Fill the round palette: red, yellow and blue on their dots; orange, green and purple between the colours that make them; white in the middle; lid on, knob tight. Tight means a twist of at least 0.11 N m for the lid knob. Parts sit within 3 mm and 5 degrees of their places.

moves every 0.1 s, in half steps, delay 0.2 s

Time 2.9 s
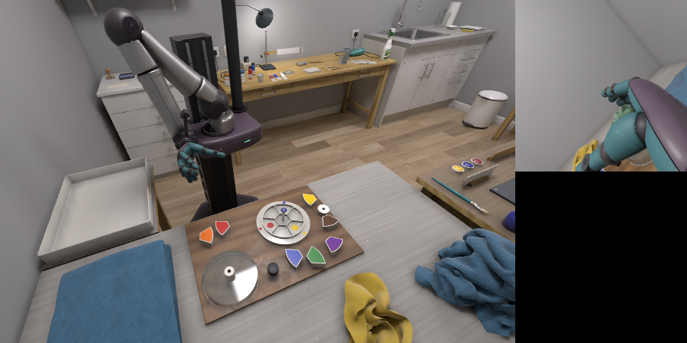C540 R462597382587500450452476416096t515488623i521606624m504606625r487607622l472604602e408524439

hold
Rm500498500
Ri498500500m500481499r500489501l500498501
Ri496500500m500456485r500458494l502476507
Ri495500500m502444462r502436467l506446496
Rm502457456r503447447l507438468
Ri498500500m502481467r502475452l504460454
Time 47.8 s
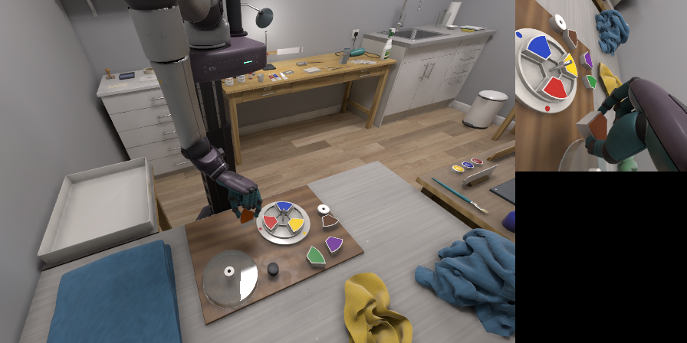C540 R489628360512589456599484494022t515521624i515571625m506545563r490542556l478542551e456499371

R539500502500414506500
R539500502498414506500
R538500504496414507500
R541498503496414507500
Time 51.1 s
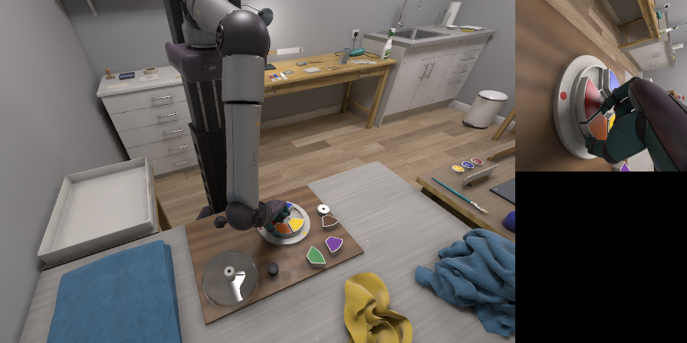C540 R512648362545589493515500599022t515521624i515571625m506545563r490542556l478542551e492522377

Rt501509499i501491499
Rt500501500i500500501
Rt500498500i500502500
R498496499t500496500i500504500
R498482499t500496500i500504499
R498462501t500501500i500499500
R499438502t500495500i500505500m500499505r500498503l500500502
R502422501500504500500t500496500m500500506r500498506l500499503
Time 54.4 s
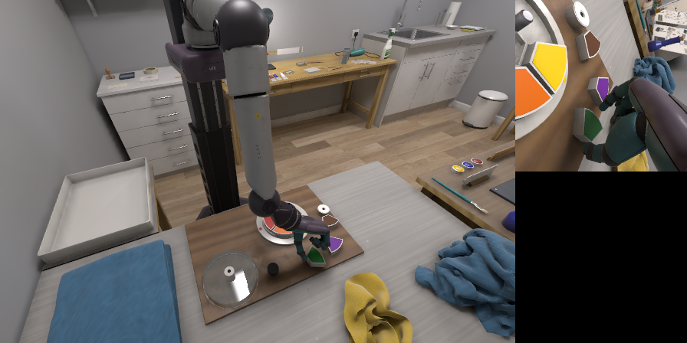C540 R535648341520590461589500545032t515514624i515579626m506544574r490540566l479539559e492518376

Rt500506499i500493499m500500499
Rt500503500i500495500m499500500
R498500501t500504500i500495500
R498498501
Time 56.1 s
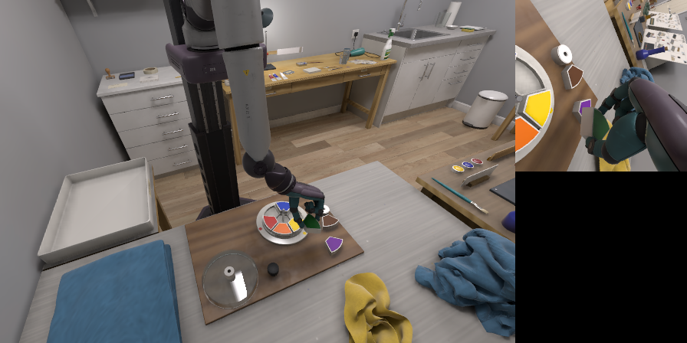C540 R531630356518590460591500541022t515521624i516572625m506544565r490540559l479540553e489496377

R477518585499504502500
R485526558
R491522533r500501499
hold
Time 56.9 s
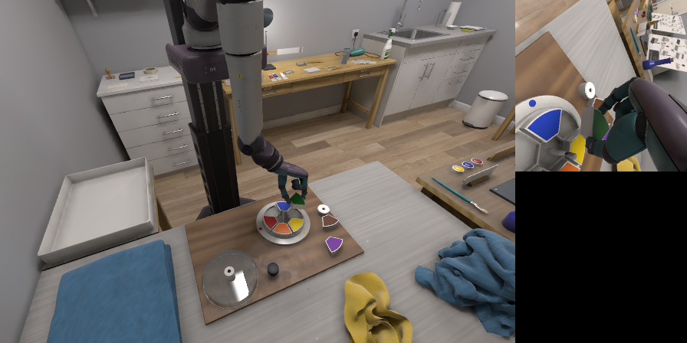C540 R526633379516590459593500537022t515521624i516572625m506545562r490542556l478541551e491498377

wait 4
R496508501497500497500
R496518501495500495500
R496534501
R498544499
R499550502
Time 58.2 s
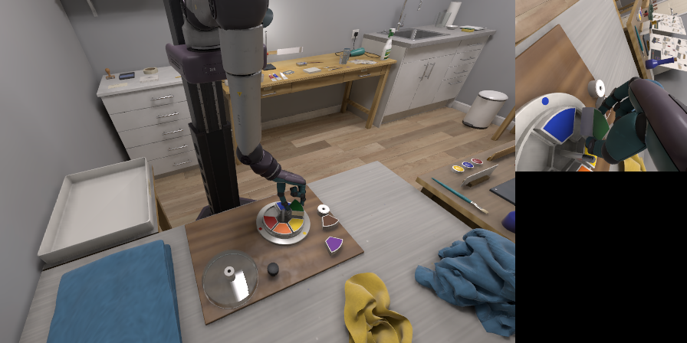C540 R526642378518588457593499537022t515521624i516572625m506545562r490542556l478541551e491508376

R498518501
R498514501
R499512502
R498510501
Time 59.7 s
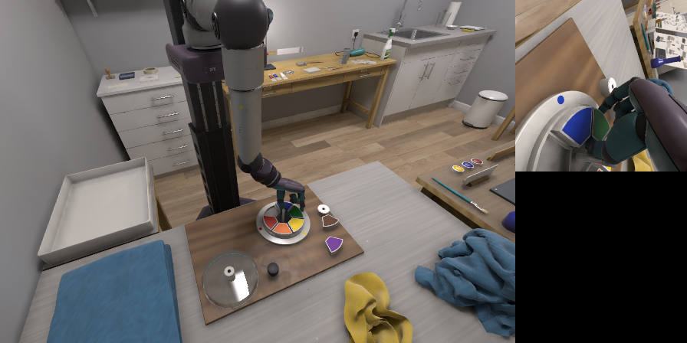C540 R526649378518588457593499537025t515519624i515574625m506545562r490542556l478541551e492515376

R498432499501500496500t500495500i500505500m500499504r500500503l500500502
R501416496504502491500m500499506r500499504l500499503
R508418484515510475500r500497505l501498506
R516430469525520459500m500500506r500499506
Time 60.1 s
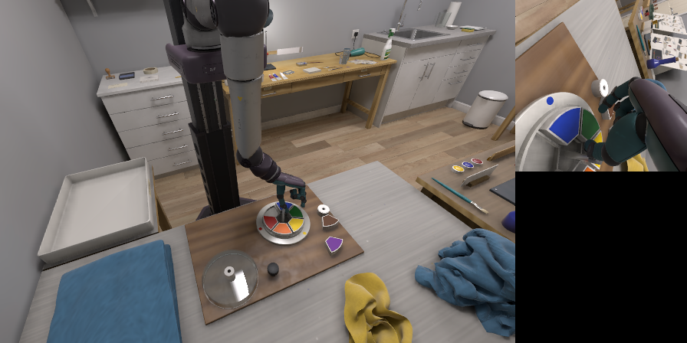C540 R526642378519588457593498537030t515516624i516578625m506544564r490542558l478541552e491510376

R525454453537530448500m500500506l500500503
R534470441542536443500m500500505r500501503l500500502
R543486433547542446500m500500503r500500502l500500502
R549492426552546452500
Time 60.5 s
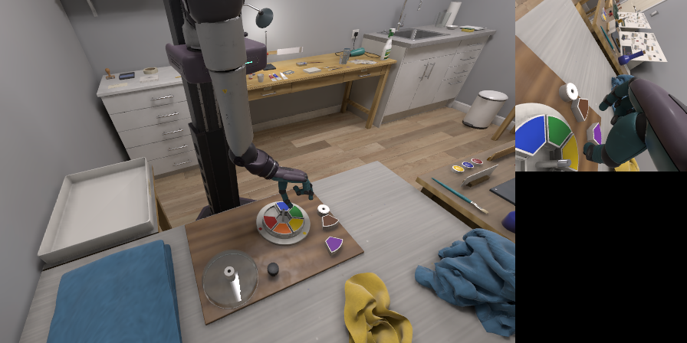C540 R530632374533588466593474524034t515513624i516581626m506543572r490540564l478540557e481504373

R553496423557550463500
R556498422563552473500
R558506422566552486500
R555514426569552498500e506514502
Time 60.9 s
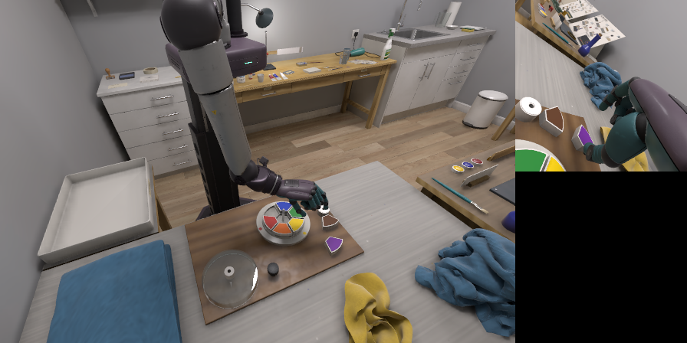C540 R538630362548586482586450490034t515513624i516581626m506543574r490540565l479539559e471513371

R547530438570548510500
R539544448569544520500
R528556464569538529500
R519560474566534532500e533524507
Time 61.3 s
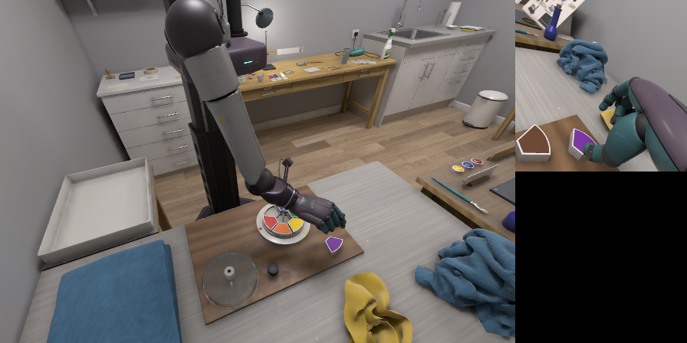C540 R547634352546589502577461450034t515513624i516581626m506543574r490540565l479539559e472517371

R509556482551526528500e525530507
R504548486534518521500
hold
R499516498
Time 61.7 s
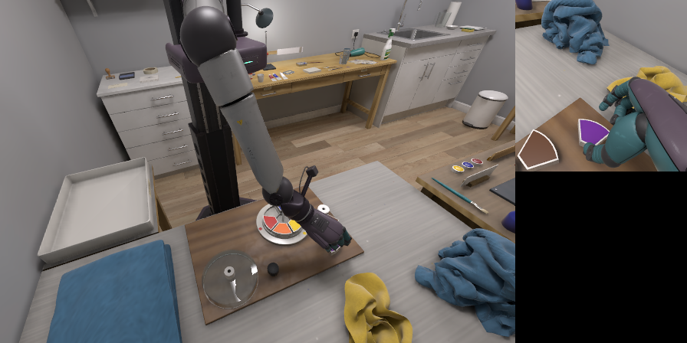C540 R550643348535590526570494429034t515513624i516581626m506543574r490540565l479539559e477520372

hold
hold
hold
hold
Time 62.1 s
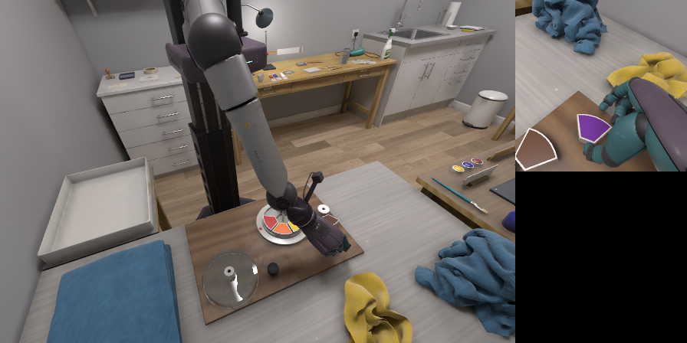C540 R550647348532590530568500427034t515513624i516581626m506543574r490540565l479539559e479523373

R499510502
R501522504t500504500i499496500
R501530504t500505500i500495500
R501528504i500496500
Rt500504501i500499500
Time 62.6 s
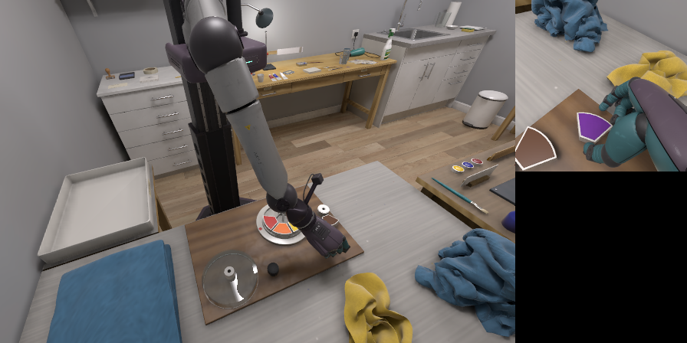C540 R550649348532590530568500427032t515514624i515579626m506543574r490540565l479539559e480524373

R499508502t500505500i500494499m500500499
R500502500500500500500t500503500i500495500m500500501
Rt500505500i500495500
R499496502i500498500m500500501
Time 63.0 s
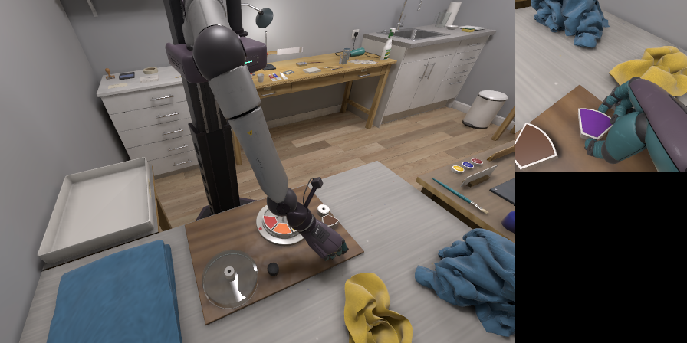C540 R550652348532590530568500427024t515519625i515574625m506543574r490540565l479539559e481528374

R498490501t501510498i501492498m500500498r500500498l500500499
R498470501t501516496i502485496m500500497r500500497l501500497
R498448501500502500500t501517496i502484496m500500497
R498434501500512500500t501517496i502483496m500500497r500500497
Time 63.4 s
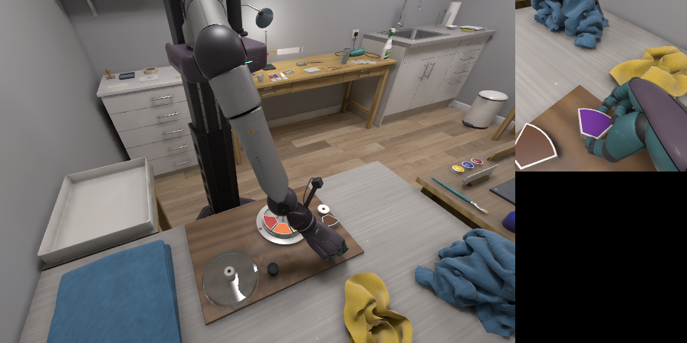C540 R550651348532590530569500427022t515521625i515573625m506543573r490540565l478539559e481527374

R496434507500524500500m500500497r500500497l500500498
R493438513500536500500m500500497l500500498
R490442516502544501500m500500497r500500497l500500498
R485448517502554501500m500500497l500501498
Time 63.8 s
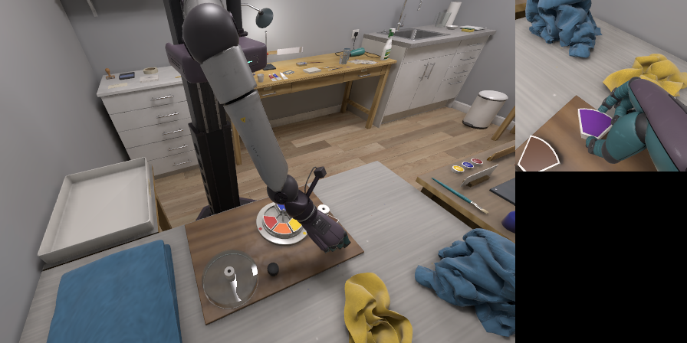C540 R550642348534590527563500422021t515522624i516572625m506543570r491540561l479540555e478519372

R479454517500564500500m500500497r500501497l500501498
R470460521499574502500
R462466525499582502500m500500497l500501498
R456474532499588502500m500501498r499501499
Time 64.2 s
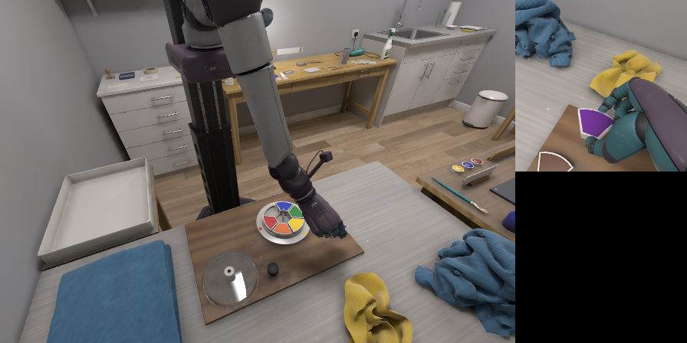C540 R548634351541589517537501407021t515522624i516572625m506544566r491541558l479540553e489506375

R451484537499590502500
R449492542499590502500
R449496544499592504500m500501499r500501499
R451498545499592502500e557504542
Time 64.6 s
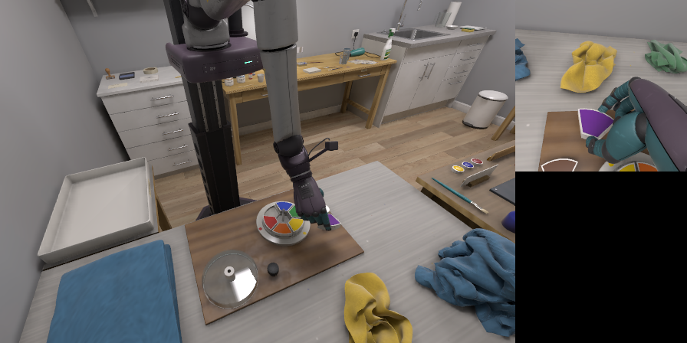C540 R542630355544590497491501400022t515522624i516572625m506544564r490542557l478541551e505498384

R453500545499592502500e543508532
R453500545499590502500e528514520
R455500546499590502500
R457502545500590500500
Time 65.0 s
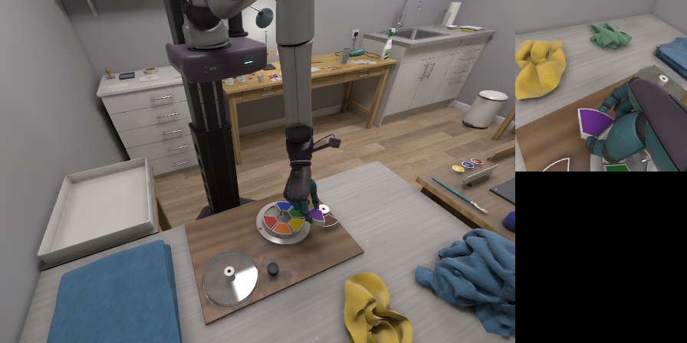C540 R534629360537590476445500417022t515522624i516572625m506545563r490542556l478541551e514498391

R457502545502592501500
R458502543502592501500
R458500543500592500500
R460502541501592498500
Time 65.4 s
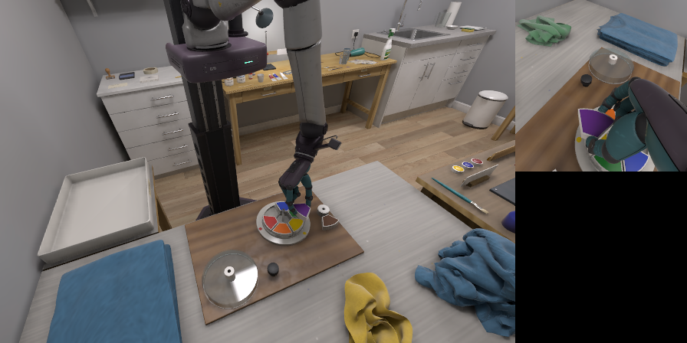C540 R527629366520590462412500452022t515522624i516572625m506545563r490542556l478541551e517500392

R460500541501592498500
R459500537500592500500
R457500536500590500500
R455502538500590500500
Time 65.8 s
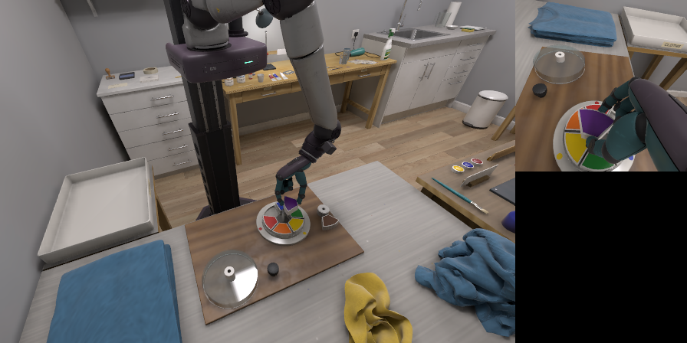C540 R520629373500590457400500501022t515522624i516572625m506545563r490542556l478541551e514504389

R455506538500586500500
R460518533500570500500
R468526527500552500500
R477522517
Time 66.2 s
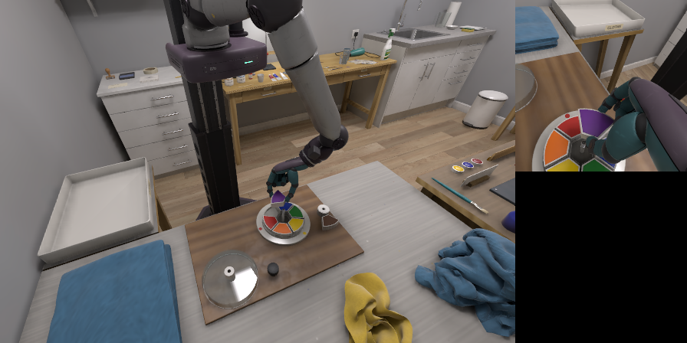C540 R512630379479590462412500547022t515522624i516572625m506545563r490542556l478541551e507508384

Rt503517496r500501500
R493504504
hold
R498500501
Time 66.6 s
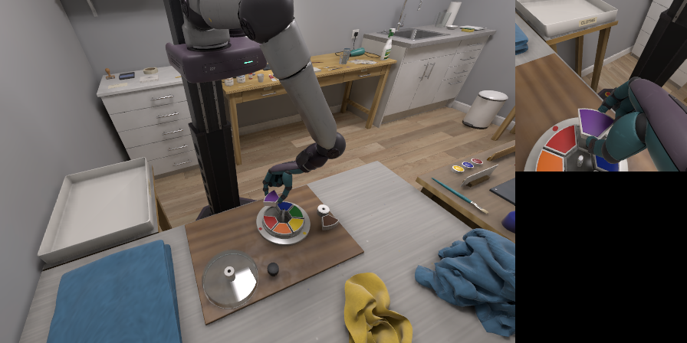C540 R509633381473590466421500562022t516522624i516572625m506545563r490543556l478541551e503512381

hold
R498500499
R500508500499500502500
R500518500
R500532500
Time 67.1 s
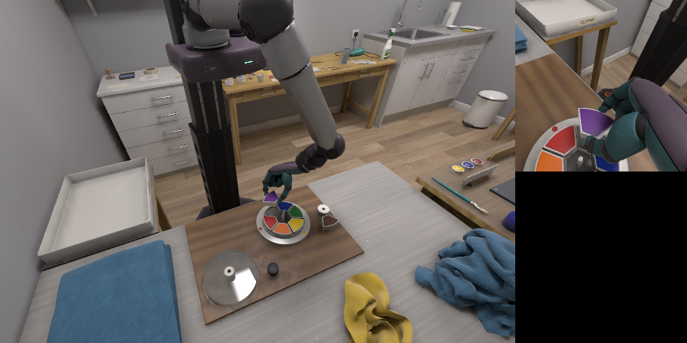C540 R509634381473590466421500562022t516522624i516572625m506545563r490543556l478541551e503512381

R498544499499500502500
R498550499t500517496
R498550499
R498542501
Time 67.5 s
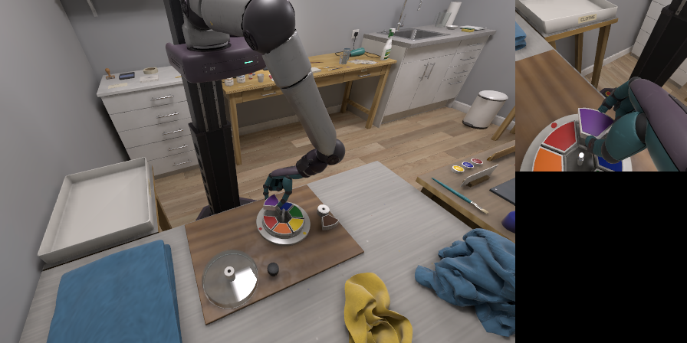C540 R509639381472590466421499562022t516522624i516572625m506545563r490543556l478541551e504517382

R498534501
R498524501
R498518501
R498514501
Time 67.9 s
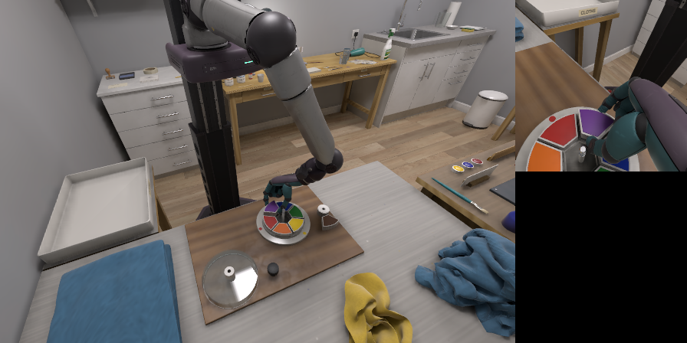C540 R509646381471589466422499562022t515522624i516572625m506545563r490543556l478541551e505524384

R498512501
R498510501
R500506500
hold
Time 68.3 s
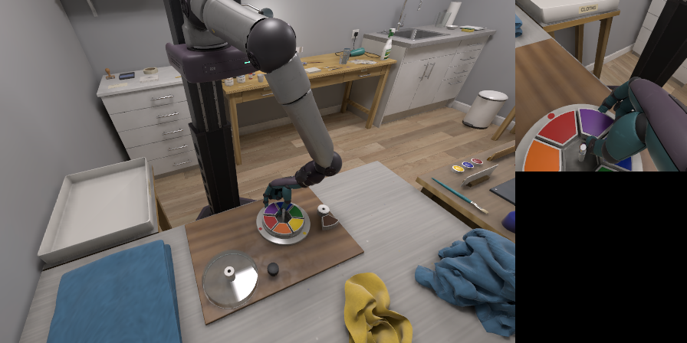C540 R509648381471589466421499562022t515522624i516572625m506545563r490543556l478541551e506527384

hold
R498500501
hold
hold
Rt501508499i501491499
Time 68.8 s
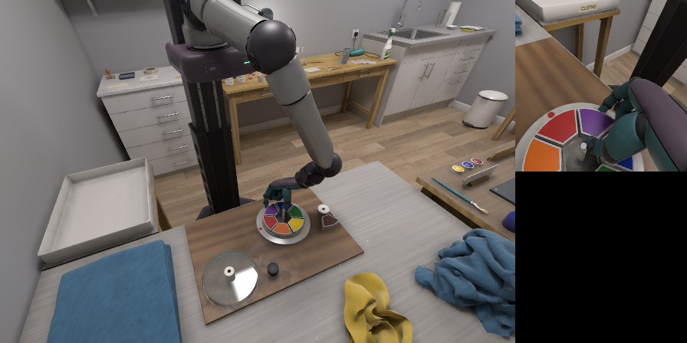C540 R509649381471589466421499562022t516522624i516573625m506545563r490543556l478541551e506527384

R498500501500502500500t499500500i500500501
Rt500498500i500502500
R498496499t500496500i500504500
R498480499
R498456499t500501500i500499500
R499432502500498500500t500495500i500503500m500499505r500500503l501498502
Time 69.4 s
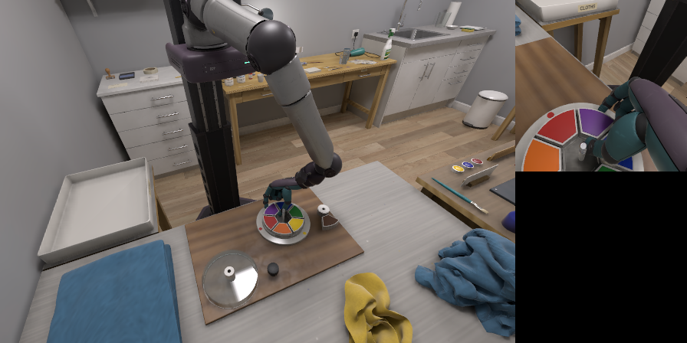C540 R509649381471589466422499563026t516520624i516575625m506545563r490543556l478541551e506528384

R504416501501494498500m500499506r500500504l500498505
R520420501503480497500t499495500m500500506r500499504l500498505
R543434503507462498500m500500506r500496505
R567456505509442496500i499501500m500499505r500497504
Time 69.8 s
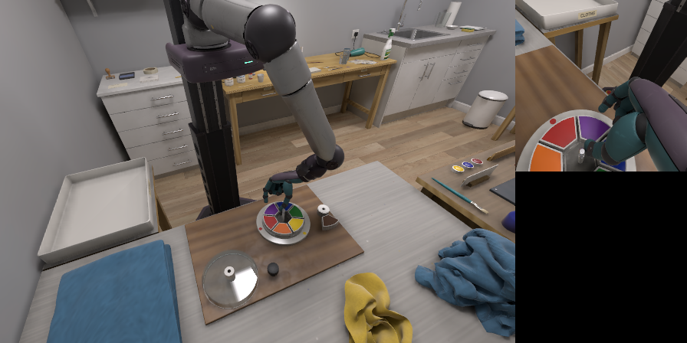C540 R509640381472590466421499562030t516516624i516578625m506544567r490543559l479540553e505519383

R587474507511426497500m500499504r500499504l501500502
R597486507509418496500r500500502
R602494506507414496500m500500501r500500502
R602496504503412497500m500500501l500500502
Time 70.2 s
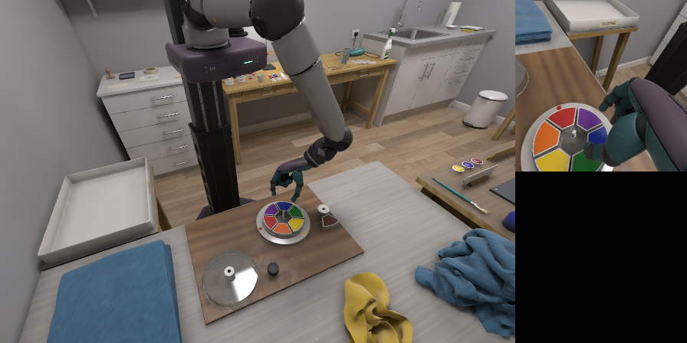C540 R519632382483592464408499539033t515514624i515580625m506543573r490540564l478539557e510511386

R602500504501410496500
R596514505499412496500
R587532507497414495500
R567556505495418497500
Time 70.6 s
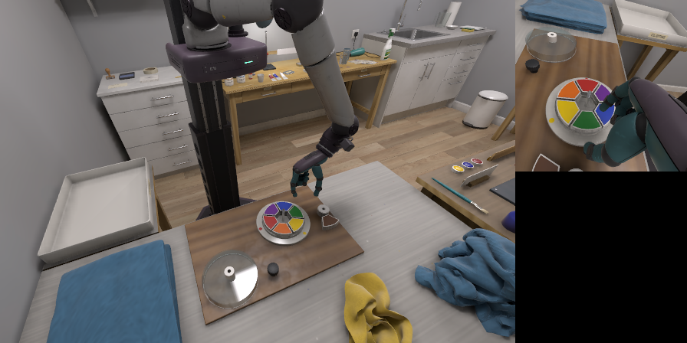C540 R536631382503593463400500492033t515514624i515580625m506543574r490540566l479539559e519509393

R547572504493424496500
R526572503493442496500
R512560503497464497500
R501538502499482498500
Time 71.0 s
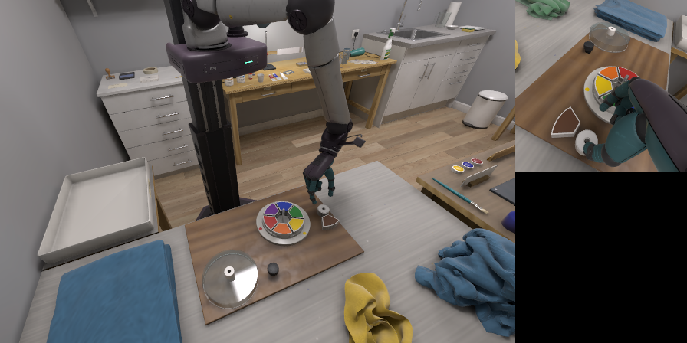C540 R549639383520592467414500448033t515514624i515580625m506543574r490540566l479539560e527513401

hold
R498508501
hold
hold
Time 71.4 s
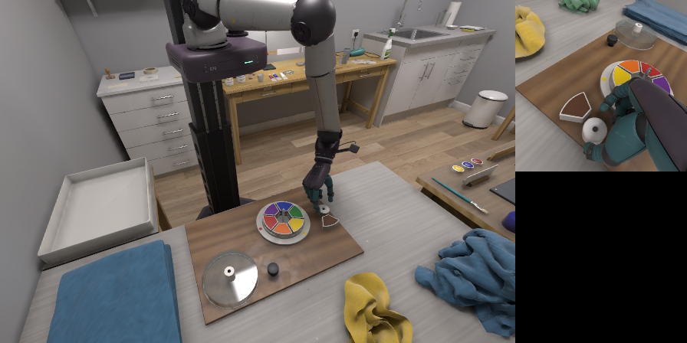C540 R551646383527591469424500435033t515514624i515580625m506543574r490540566l479539560e529519404

hold
R496508501
R496520501498500499500t500504500i500496500
R496526501t500505500i501495500m500500499
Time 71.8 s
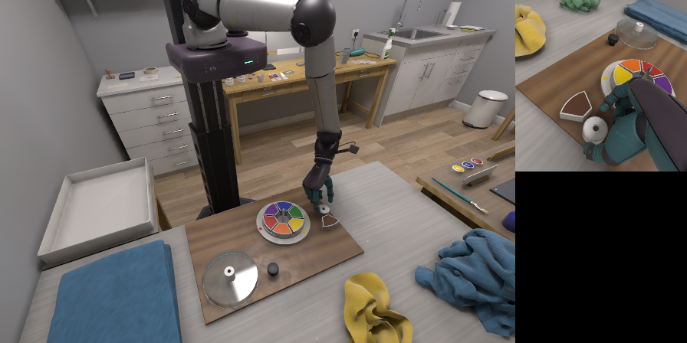C540 R551647383527591469424501435033t515514624i515580625m506543574r490540566l479539560e529519404

R496524499i500495500m499500500
R496516499t500504500i500499500m499500500
R496508499500502500500t500505499i500495499m500500499l500500499
Rt500503500i500495500m501500500l501500500
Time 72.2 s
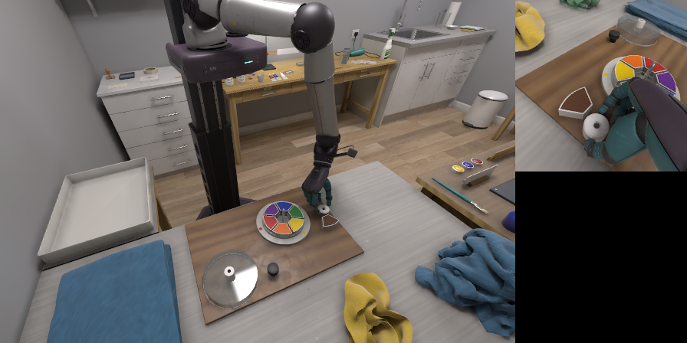C540 R551651383527591469424500435026t515518624i515575625m506543574r490540566l479539560e529523405

Rt500504500
R498496501i500497500m500500501l500500501
R498490501t500499500i500499500
R498474501t500504499i500494499m500500499l500500499
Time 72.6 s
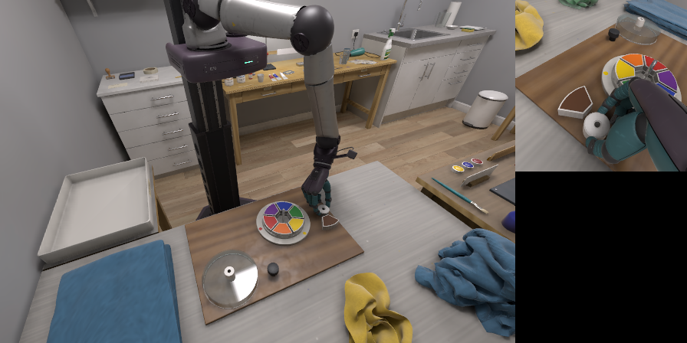C540 R551652383527591469424500436021t515521624i515571625m507543574r490540566l479539559e529524405

R498452501t500509498i501490498m500500497r500500497l501500497
R494426500500502500500t501513497i502488497
R488406497500508500500t501512498m500500497r500500497l501500497
R473404493500512500500t501513498i501488498m500500497r500500497l501500497e486410484
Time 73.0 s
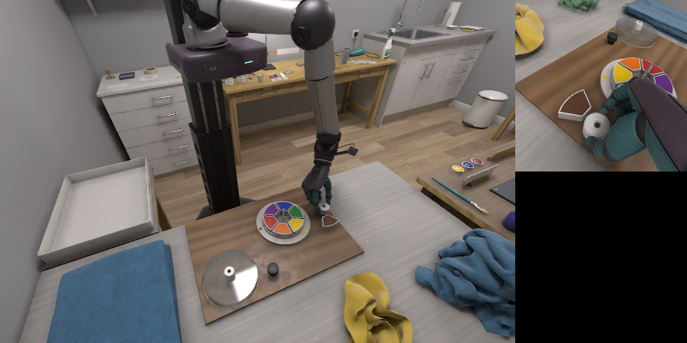C540 R551647383527591469424500436019t515522624i515570625m506543572r490540564l479539558e529521404

R455414490500518500500m500500497r500500497
R432436484500520500500i501488497m500500497r500500497l500500498
R411460478500522500500m500500497r500500497l500500498
R390478471500524500500
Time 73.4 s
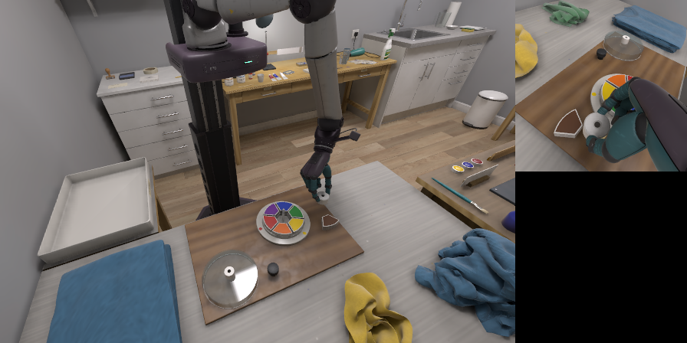C540 R546633382524591467419500441019t515523624i515570626m506543568r491539561l480539555e527507402

R376492467500526500500m500500497r499501498l500501498
R378498468500526500500
R389504473500524500500
R416514480500518500500m500501498r500501499l500501499
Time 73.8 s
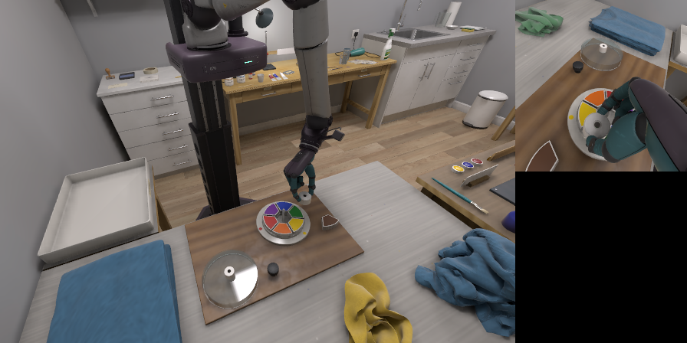C540 R530629377520591464412500452019t515523624i515569625m506543565r490540558l479540552e521501396

R443522487
R469520494
R484510498499502502500m500501500r500502499l500501499
hold
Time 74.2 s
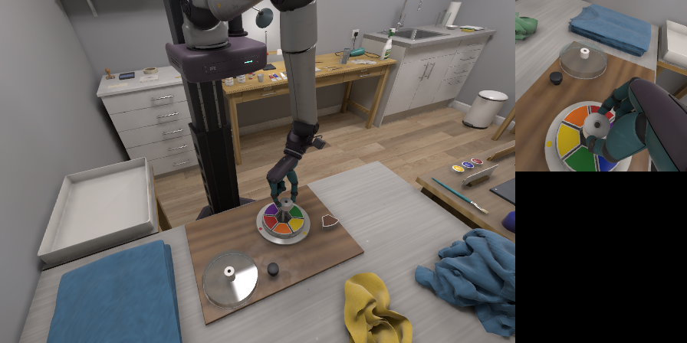C540 R517632374517591462408500460019t515523624i515569625m506544563r490541557l478541551e516501391

hold
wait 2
R498500499501500498500
R498502499501500496500
R498506499
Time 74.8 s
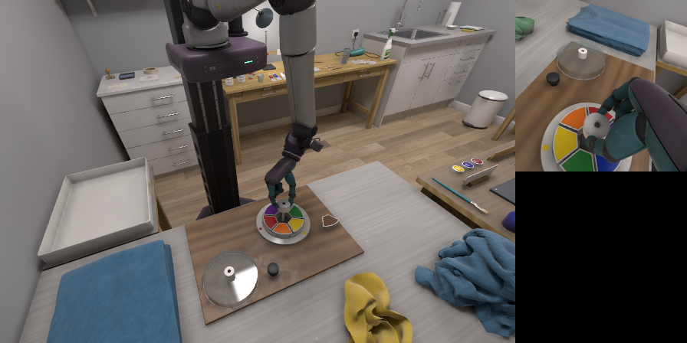C540 R516633373516591462408500461020t515523624i515569625m506545563r490542556l478542551e516503391

R498510499
R498512499
R498514499
R498514501
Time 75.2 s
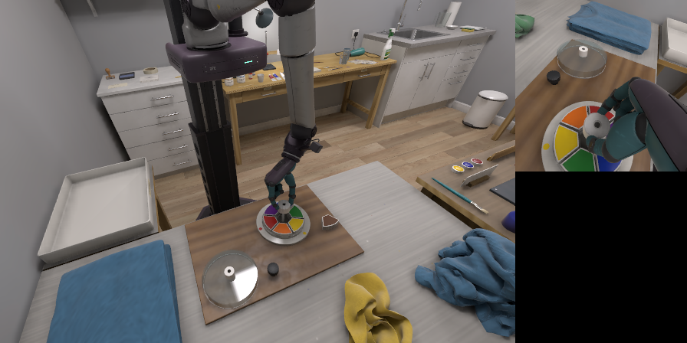C540 R516634373517591462408501461020t515523624i515569625m506545563r490542556l478542551e515503390

R498514501
R498514501
R498514501
R498514501
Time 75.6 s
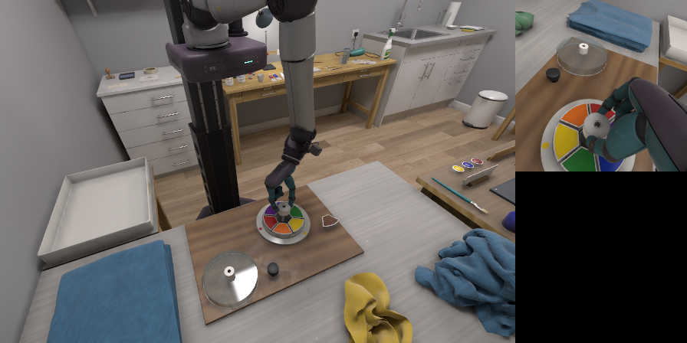C540 R516636373517591462408501461020t515523624i515569625m506545563r490542556l478542551e516505390

R498514501
R498514501
R498514499
R498514499
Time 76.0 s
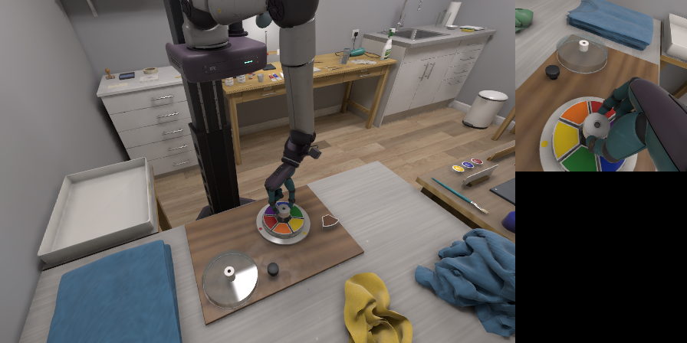C540 R516639373517591462408501461020t515523624i515569625m506545563r490542556l478542551e516508391

R498514499
R498514501
R498514501
R498514501
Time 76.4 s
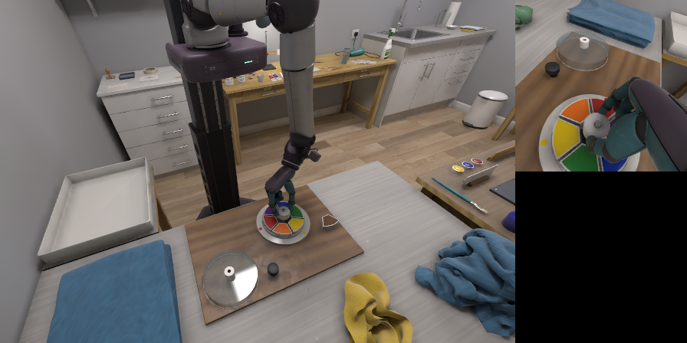C540 R516641373517591463408501461020t515523624i515569625m506545563r490542556l478542551e516510391

R498514501
R496514501
R496512501
hold
